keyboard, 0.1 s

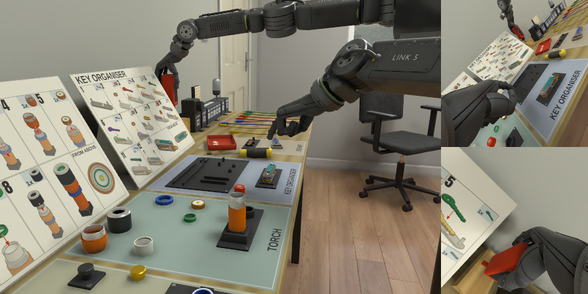R -184 120 1218, 5 100 5, -93 3 37, 59, tips 13 3 104, 18 75 105, 3 75 105, -10 75 102, -23 77 91. L 137 187 671, -14 99 10, 79 17 -58, 0, tips 27 -65 79, 24 -92 102, 5 -34 54, -8 -31 49, -18 -32 46. Base. Camera 307, 0 27 96, 100 1 0

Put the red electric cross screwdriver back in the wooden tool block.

R> a1 r6
